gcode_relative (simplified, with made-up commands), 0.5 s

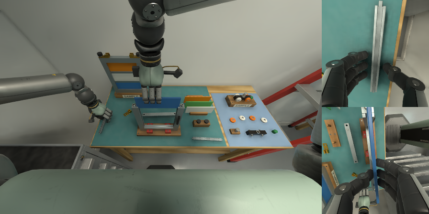R 397 32 320, -11 1 -99, -99 0 11, 0, tips 0 -10 144, 23 8 146, 0 8 146, -23 8 147. L 476 375 18, -1 0 -100, 5 100 0, 29, tips 0 24 145, 23 -23 147, 0 -23 146, -23 -23 146. Base. Head 0 55. Camera 126 2 647, 57 0 -82, 0 -100 0

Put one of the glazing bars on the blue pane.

T1 G91 G1 X-0.2 Y1.0 Z-76.8
T2 G91 G1 X3.1 Y-0.4 Z-0.1 A0.0 B0.0 C0.0 S1.2
T2 M100 (thumb) 0.0 -8.4 -0.1
T2 M100 (index) 0.0 9.2 0.1
T2 M100 (middle) 0.0 8.9 -0.1
T2 M100 (ring) 0.0 9.6 -0.3
